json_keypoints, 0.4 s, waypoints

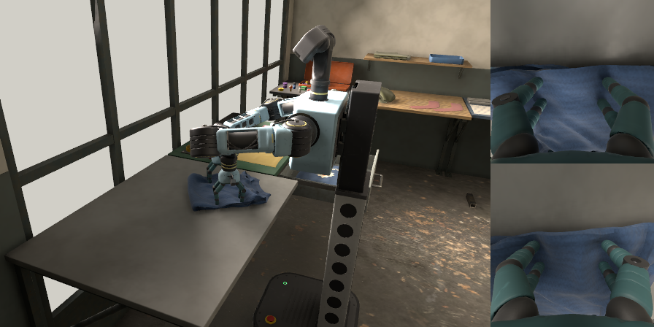R 466 -98 763, 0 0 -100, -84 -54 0, 88, tips 19 -54 132, 19 50 132, -19 51 132, -19 -53 132. L 360 66 764, 0 0 -100, 84 55 0, 84, tips 19 51 131, 19 -50 131, -19 -49 132, -19 49 131. Base. Camera -151 1304 1512, 31 -86 -40, -94 -35 3
{"right": {"points": [466.1, -98.5, 882.9, 512.1, -69.2, 763.1, 420.8, -127.5, 762.8], "thumb": [18.7, -54.5, 131.9], "index": [18.6, 50.0, 132.3], "middle": [-18.6, 50.6, 132.0], "ring": [-18.6, -53.0, 131.9]}, "left": {"points": [360.1, 65.7, 883.7, 403.4, 93.9, 763.6, 316.1, 37.1, 763.9], "thumb": [18.8, 50.8, 131.5], "index": [18.6, -49.6, 130.8], "middle": [-18.6, -49.2, 131.5], "ring": [-18.6, 48.6, 131.1]}, "base": [0.0, 0.0, 0.000]}

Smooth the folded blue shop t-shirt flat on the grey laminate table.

{"right": {"points": [434.3, -102.4, 880.2, 486.0, -83.2, 760.3, 382.8, -121.8, 760.2], "thumb": [18.7, -53.6, 131.9], "index": [18.6, 51.2, 132.1], "middle": [-18.6, 51.2, 132.1], "ring": [-18.6, -51.5, 131.9]}, "left": {"points": [364.7, 80.5, 881.6, 413.3, 99.4, 761.7, 316.2, 62.6, 761.5], "thumb": [18.8, 50.9, 131.5], "index": [18.6, -49.1, 131.0], "middle": [-18.6, -47.4, 132.6], "ring": [-18.6, 49.1, 131.1]}, "base": [0.0, 0.4, 0.000]}
